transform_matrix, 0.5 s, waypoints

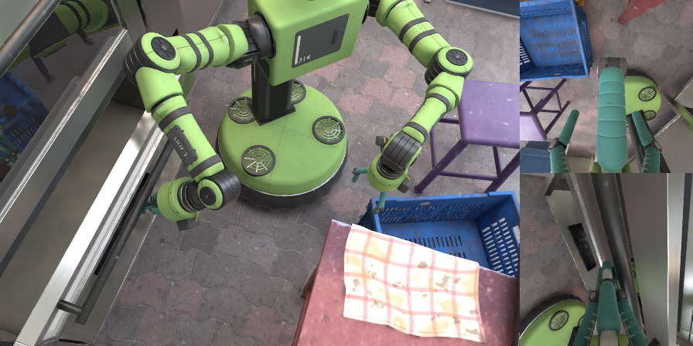R 359 -571 809, -41 -65 -64, -21 -61 76, 2. L 513 -28 667, 0 0 -100, 0 -100 0, 102. Camera 751 -488 1639, -39 20 -90, 44 90 1
right matrix: 0.889 -0.209 -0.408 0.359 -0.444 -0.613 -0.653 -0.571 -0.113 0.762 -0.638 0.809; gripper: 0.002
left matrix: 1.000 0.001 -0.001 0.513 0.001 -1.000 -0.001 -0.028 -0.001 0.001 -1.000 0.667; gripper: 0.102

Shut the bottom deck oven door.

right matrix: 0.808 -0.190 -0.557 0.314 -0.522 -0.669 -0.529 -0.625 -0.273 0.718 -0.640 0.840; gripper: 0.000
left matrix: 1.000 0.001 0.000 0.513 0.001 -1.000 0.000 -0.028 0.000 0.000 -1.000 0.668
